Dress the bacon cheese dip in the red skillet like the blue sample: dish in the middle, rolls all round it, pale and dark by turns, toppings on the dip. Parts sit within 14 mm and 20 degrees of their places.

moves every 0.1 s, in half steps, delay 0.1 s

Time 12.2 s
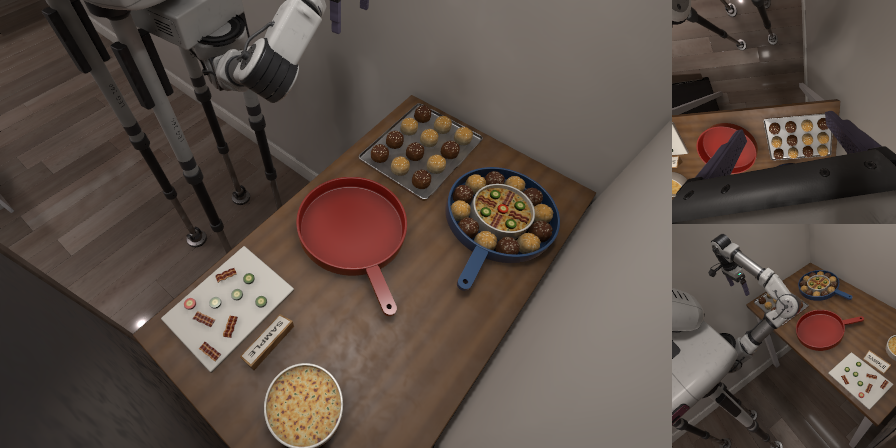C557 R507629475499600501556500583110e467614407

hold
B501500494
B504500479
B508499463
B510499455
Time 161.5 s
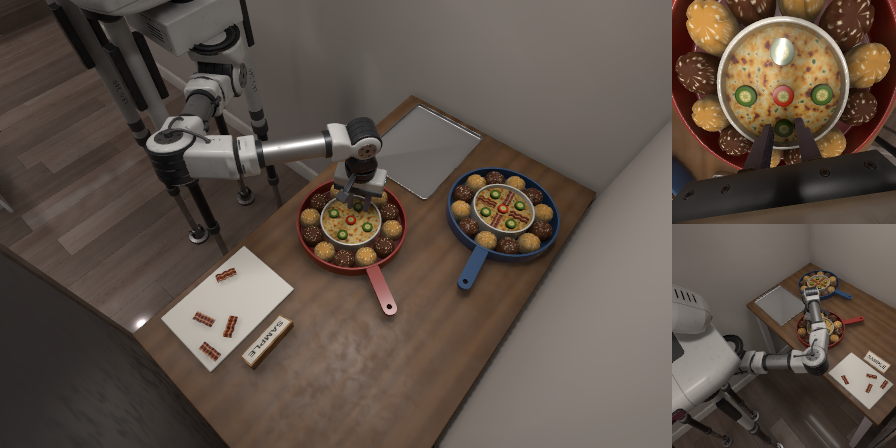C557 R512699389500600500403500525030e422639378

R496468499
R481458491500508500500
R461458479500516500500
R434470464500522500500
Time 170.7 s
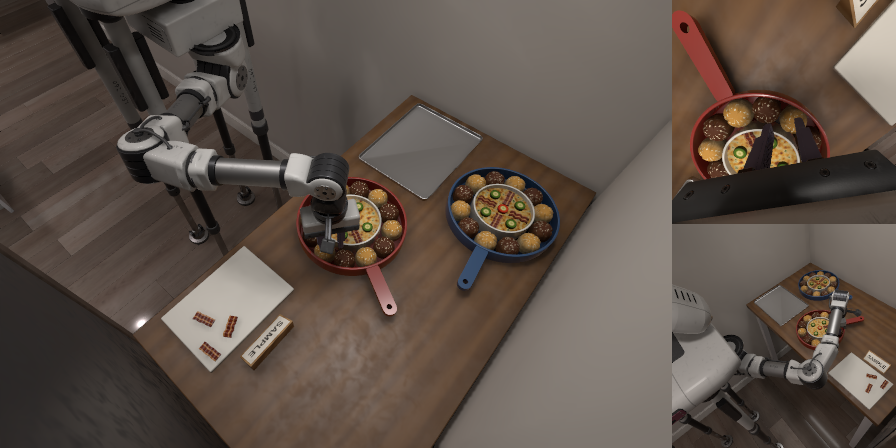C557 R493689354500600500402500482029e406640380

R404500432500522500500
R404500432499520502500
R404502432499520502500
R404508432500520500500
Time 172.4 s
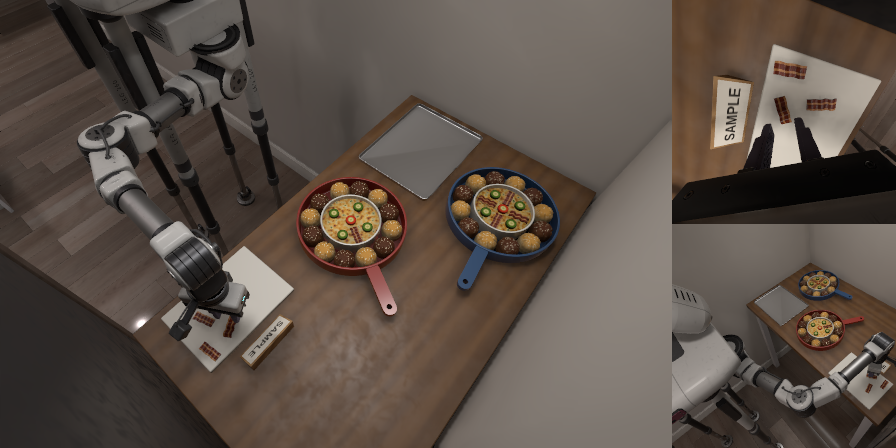C557 R442696319500600500402500520029e384645387

R497540500
R498538499
R500524500
R500510500
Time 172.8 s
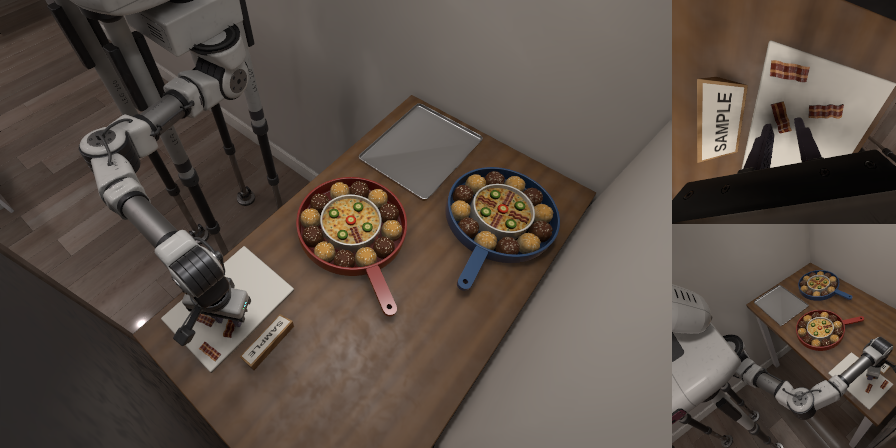C557 R442703319500600501402500520029e383648387

R500504500
hold
R500500500498500499488
hold
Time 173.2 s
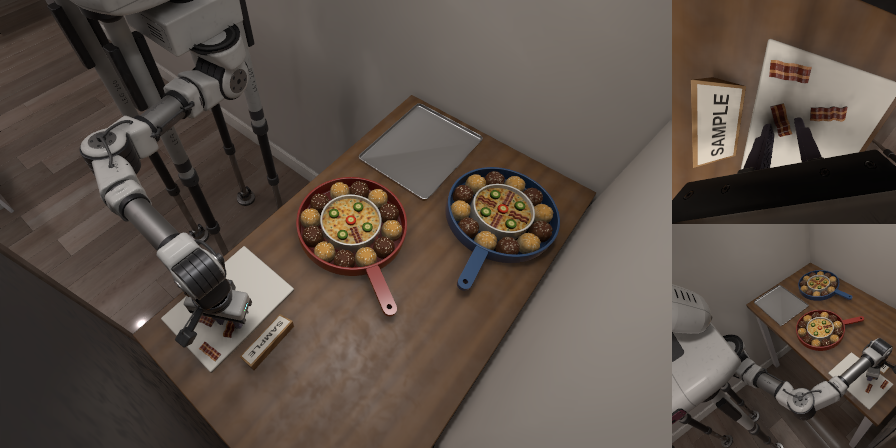C557 R442704319500600500402500520029e383649387

hold
hold
hold
hold
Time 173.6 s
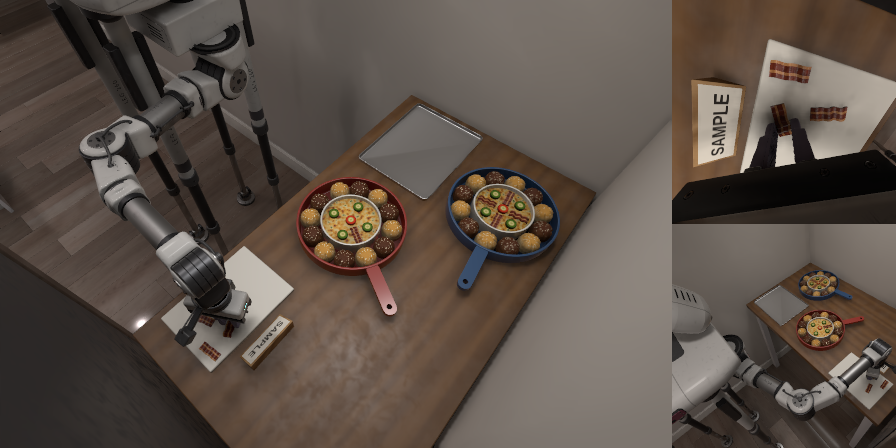C557 R442704319500600500402500520018e383649387

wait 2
R500486500
R502468501
R509446509500496500500
R519434521500490500500
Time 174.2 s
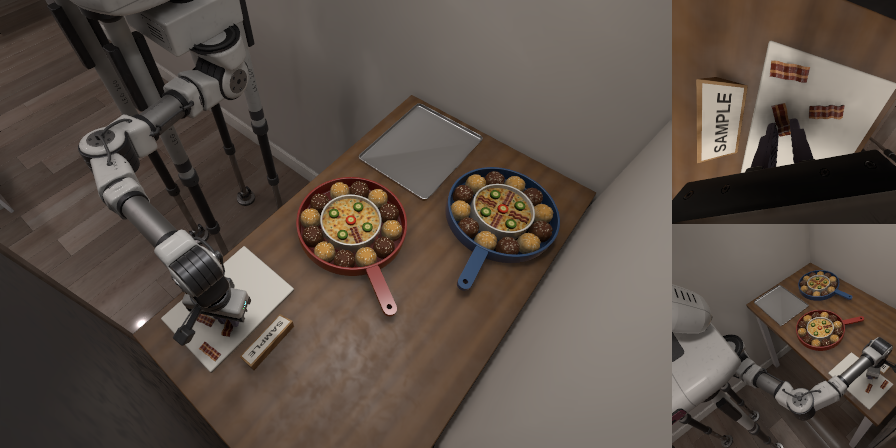C557 R442700319500600500402500520018e383646388

R535442543500486500500e499476504
R551462562502486501500e500484503
R562484575502484501500e502492501
R568494580500484500500
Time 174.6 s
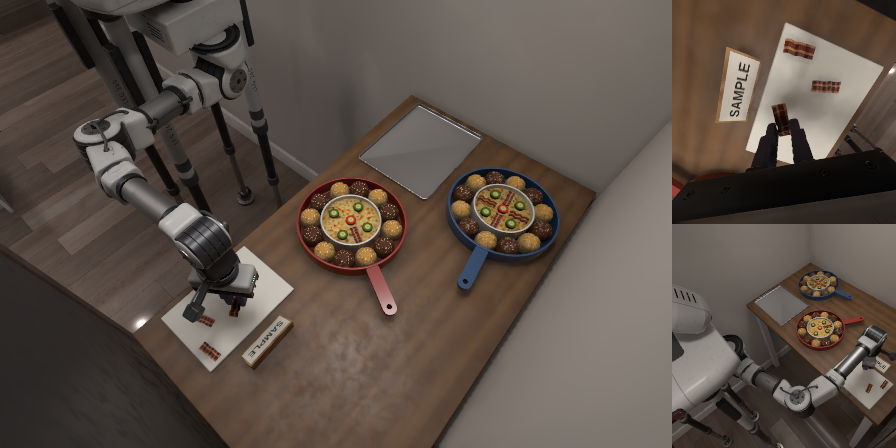C557 R449690327500600500401500512018e383642388

R570500583500484500500
R570500583500484500500
R570502583500484500500
R570502583503484500500
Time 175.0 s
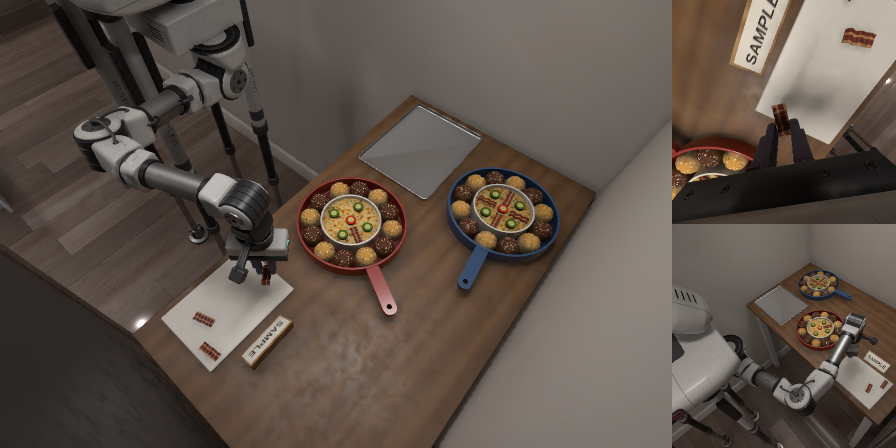C557 R463689344500600499400500500018e385641388

R570502583503482500500
R571500582500482500500
R570502583500484500500e543500482
R570504583501484498500
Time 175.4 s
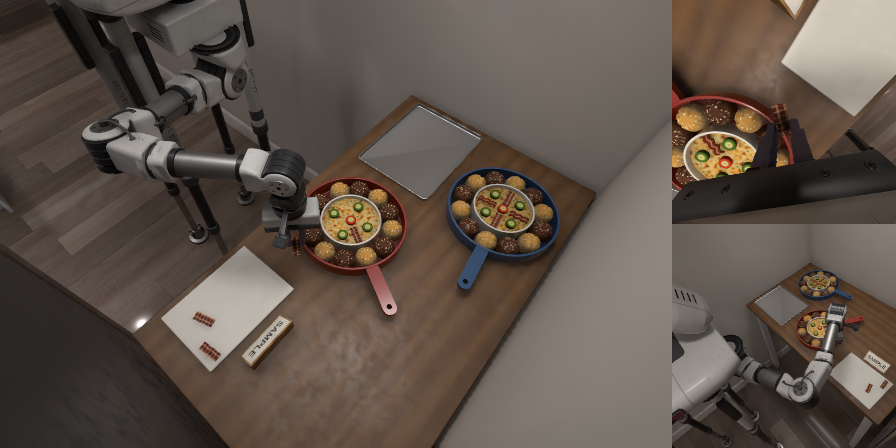C557 R477689361500600499401500488018e391639385

R569508582501484498500
R570510581500484500500
R568514580500484500500
R565516574500486500500
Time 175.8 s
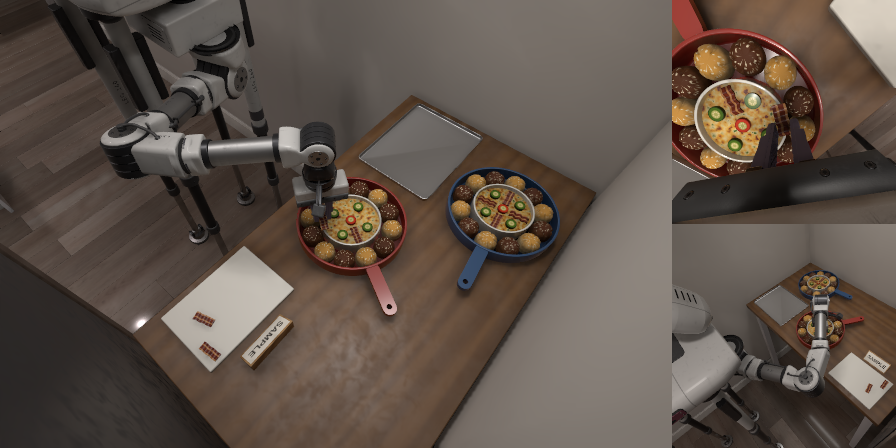C557 R492691378500600499403500476018e402639381

R548512557503490500500
R530508537503494500500
R514504515
R505502506500498500500
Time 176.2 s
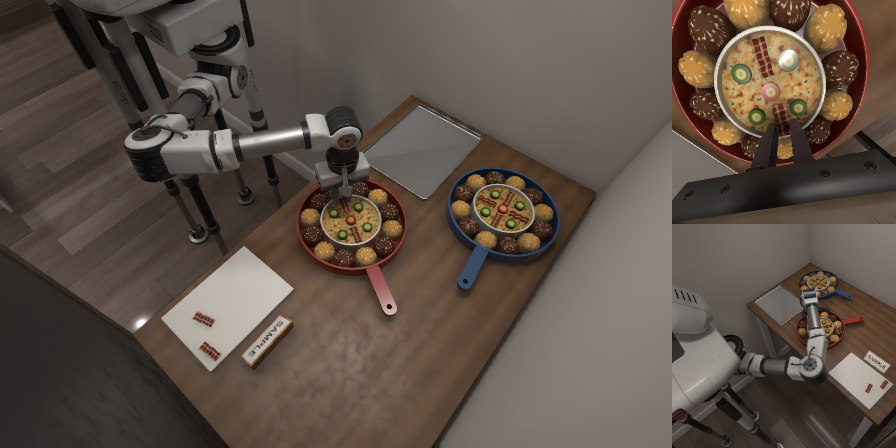C557 R502693391500600500405500469018e413639379

R500500500
hold
hold
hold
R501510498
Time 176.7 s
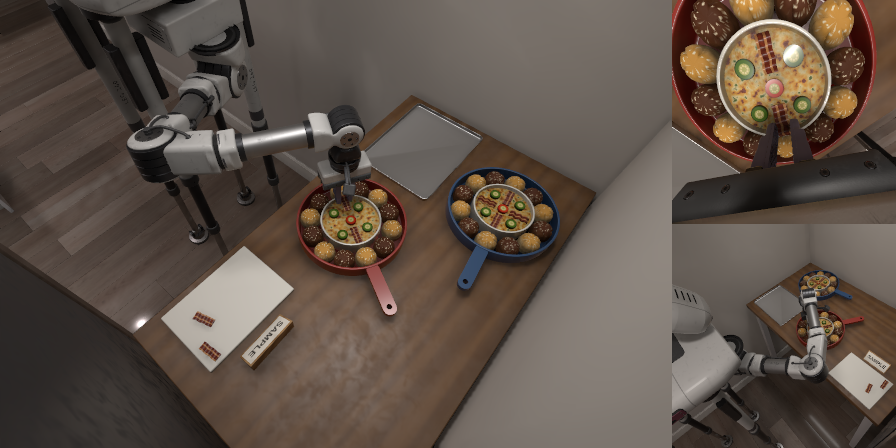C557 R502693391500600500405500468018e413639379

R503522500
R502528501
R500526500498500499505
hold
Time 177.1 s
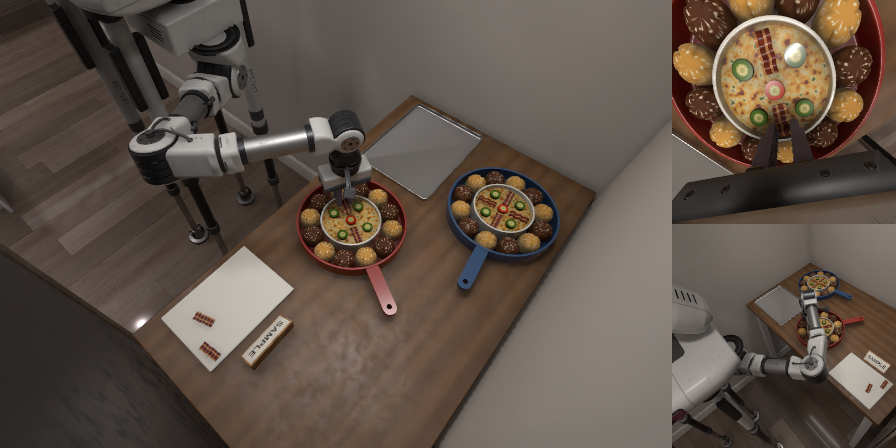C557 R503697391500600500405500468018e414640379

R500506500
hold
hold
hold
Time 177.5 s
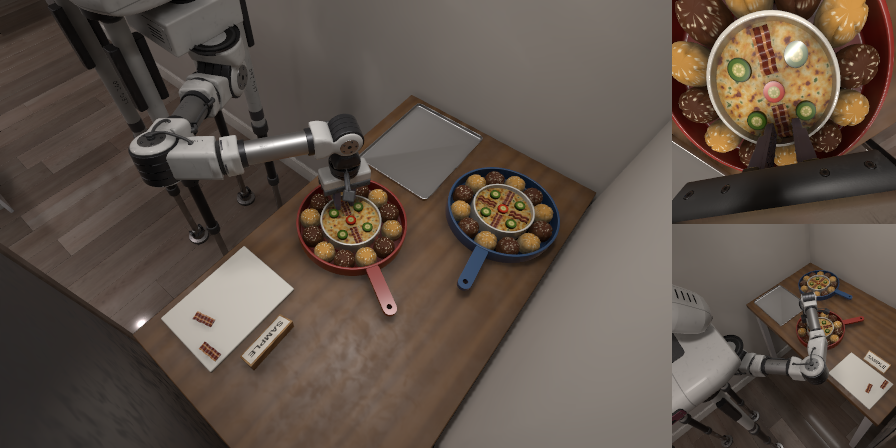C557 R503699391500600499405500468023e413641378

R500484500
R497468498500500500507
R486458485500496500500e485490504
R472458467502490501500
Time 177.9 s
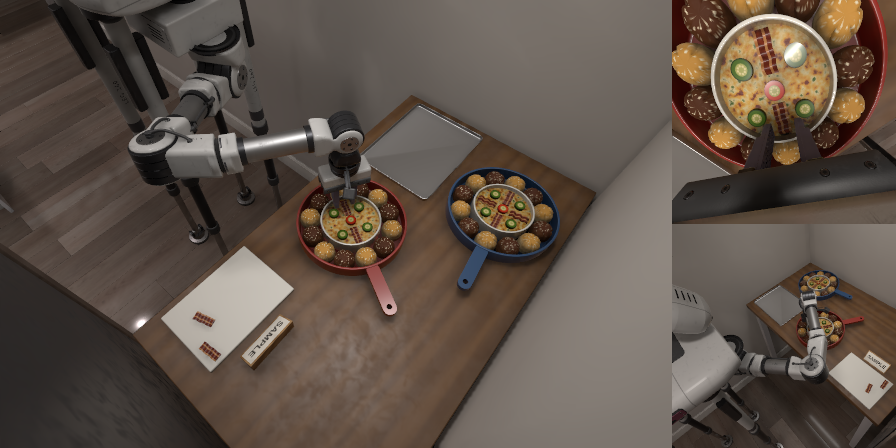C557 R503696391500600499405500468030e413640379

R452470443502486501500
R437484424500484500500
R430492417500482500500
R429498414500482500500
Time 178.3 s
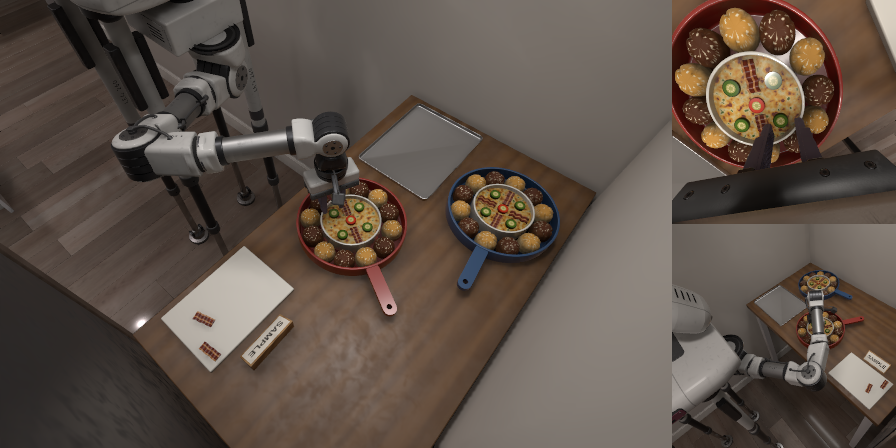C557 R494690381500600500408500460030e404640381

R429500414499482502500
R426500414499482502500
R426500414499482502500
R428500413500482500500
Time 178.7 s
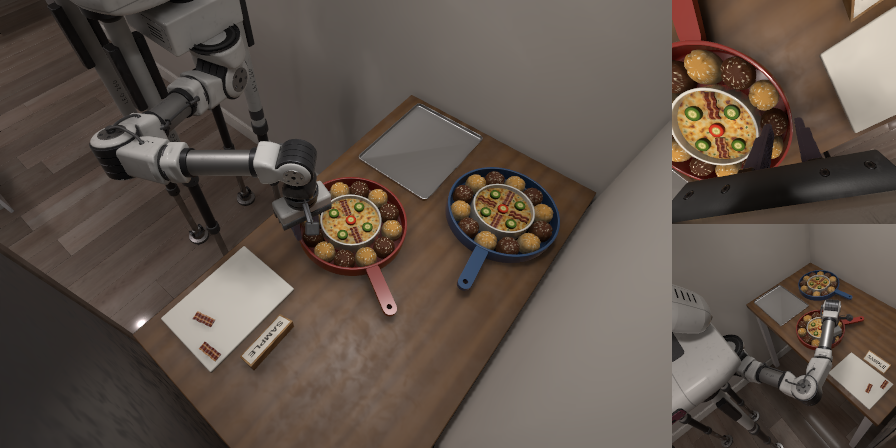C557 R479689363500600500415500448030e392642384

R429500414500482500500e469516512
R428500415499482502500e476514510
R428498415499482502500
R428498415499482502500
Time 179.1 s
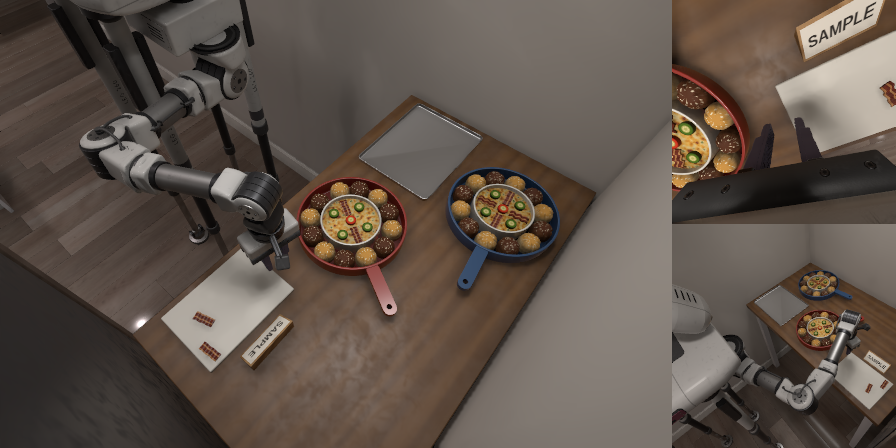C557 R464689345500600500422500438030e385645387

R429502414500482500500
R429504414498482499500
R431508415497482500500
R431514415499482502500
